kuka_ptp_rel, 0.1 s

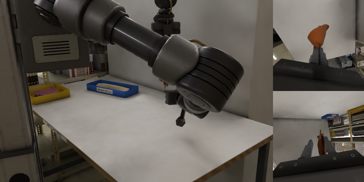R joints 57 45 -102 107 7 12 53, 463 -52 199, 20 96 -21, -98 20 0, 39. L joints 114 12 -109 105 -70 19 81, 487 86 340, 0 0 -100, 98 -21 0, 3. Torso joints 857. Base. Camera 22 -938 514, 29 91 -29, 95 -32 -4

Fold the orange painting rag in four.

R: PTP_REL {A1 -0.92, A2 -1.30, A3 -0.38, A4 -1.18, A5 2.67, A6 1.02, A7 -0.40}
R: GRIP(35.7)
L: PTP_REL {A1 0.32, A2 0.01, A3 0.22, A4 0.03, A5 -0.17, A6 0.37, A7 0.05}
L: GRIP(0.5)
